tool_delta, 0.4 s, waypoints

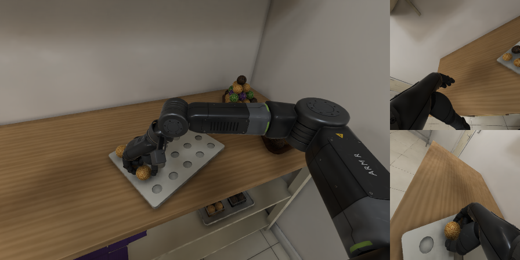R -144 414 302, 0 100 0, -100 0 5, 28, tips 15 15 125, 15 72 126, 6 44 74, -10 40 66, -21 39 59. L -339 208 96, 0 100 0, 68 0 -73, 96, tips 15 12 123, 21 -106 124, 4 -106 125, -13 -107 122, -28 -104 102. Base. Head -15 33. Camera 450, 2 63 77, 100 -3 0

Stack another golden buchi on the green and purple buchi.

R486475458500500508482t501512499i501491498m500500495r500500496l501500496 L500500500 B500500500 E500500
